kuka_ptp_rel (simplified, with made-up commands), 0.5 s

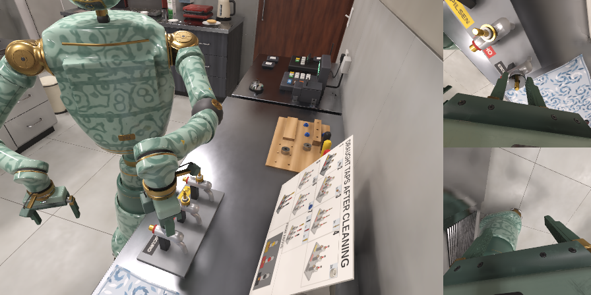R joints 18 47 -45 116 77 -109 84, 328 -250 822, 0 0 -100, 0 -100 0, 110. L joints 74 9 -52 57 102 -133 -172, 589 118 1027, 0 0 -100, 98 22 0, 37. Torso joints 391. Base. Camera 987 142 1561, -76 20 -61, 24 97 2

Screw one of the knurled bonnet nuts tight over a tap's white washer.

R: PTP_REL {A1 0.03, A2 -0.04, A3 -0.02, A4 -0.05, A5 0.00, A6 -0.02, A7 0.00}
L: PTP_REL {A1 0.49, A2 0.12, A3 -0.94, A4 -0.53, A5 0.18, A6 1.11, A7 11.77}
L: GRIP(57.5)
